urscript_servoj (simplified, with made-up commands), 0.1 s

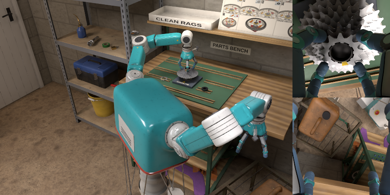R joints 21 140 -7 127 -42 73 115, 294 -384 1002, 0 0 -100, 0 100 0, 126, tips 0 -73 123, 72 0 123, 0 72 123, -72 0 123. L joints 93 82 -71 99 -78 96 4, 478 381 974, 6 3 -100, 83 -56 3, 56, tips 0 34 123, 34 0 123, 0 -35 123, -35 0 123. Torso joints 325. Base. Camera -417 -983 1824, 33 77 -55, 90 -44 -7
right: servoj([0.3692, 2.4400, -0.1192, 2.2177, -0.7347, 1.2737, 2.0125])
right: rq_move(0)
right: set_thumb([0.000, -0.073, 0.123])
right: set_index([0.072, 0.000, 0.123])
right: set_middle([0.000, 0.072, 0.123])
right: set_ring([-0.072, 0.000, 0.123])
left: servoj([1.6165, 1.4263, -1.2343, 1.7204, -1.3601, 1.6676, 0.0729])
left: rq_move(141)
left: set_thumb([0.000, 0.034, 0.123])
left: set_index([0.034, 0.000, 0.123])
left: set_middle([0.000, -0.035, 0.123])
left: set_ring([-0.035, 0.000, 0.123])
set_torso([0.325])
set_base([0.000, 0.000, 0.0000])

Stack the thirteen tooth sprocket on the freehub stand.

left: servoj([1.6144, 1.4073, -1.2374, 1.6737, -1.3305, 1.6950, 0.0475])
left: rq_move(173)
left: set_thumb([0.000, 0.033, 0.123])
left: set_index([0.032, 0.000, 0.123])
left: set_middle([0.000, -0.031, 0.123])
left: set_ring([-0.032, 0.000, 0.122])
